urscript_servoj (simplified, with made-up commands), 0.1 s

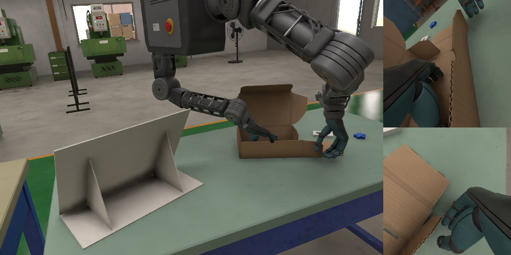R joints 12 62 -48 105 47 -67 72, 356 -331 45, -46 28 -85, 71 -46 -53, 20, tips 16 30 124, 21 64 125, 4 64 126, -12 65 122. L joints -8 -1 -68 88 -43 -68 62, 240 -135 6, 4 7 -100, -97 24 -2, 96, tips 15 26 115, 21 -119 116, 4 -120 117, -13 -120 114. Torso joints 507. Base. Camera -525 -903 521, 47 81 -35, 85 -52 -7
right: servoj([0.2040, 1.0900, -0.8456, 1.8308, 0.8181, -1.1617, 1.2523])
right: rq_move(203)
right: set_thumb([0.016, 0.030, 0.124])
right: set_index([0.021, 0.064, 0.125])
right: set_middle([0.004, 0.064, 0.126])
right: set_ring([-0.012, 0.065, 0.122])
left: servoj([-0.1314, -0.0128, -1.1883, 1.5284, -0.7454, -1.1904, 1.0786])
left: rq_move(0)
left: set_thumb([0.015, 0.026, 0.115])
left: set_index([0.021, -0.119, 0.116])
left: set_middle([0.004, -0.120, 0.117])
left: set_ring([-0.013, -0.120, 0.114])
set_torso([0.507])
set_base([0.000, 0.000, 0.0000])

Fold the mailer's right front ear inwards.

right: servoj([0.2010, 1.0961, -0.8444, 1.8365, 0.8206, -1.1611, 1.2537])
left: servoj([-0.1291, -0.0192, -1.1774, 1.4927, -0.6962, -1.1804, 1.0563])
left: set_thumb([0.019, 0.024, 0.116])
left: set_middle([0.009, -0.109, 0.123])
set_torso([0.506])
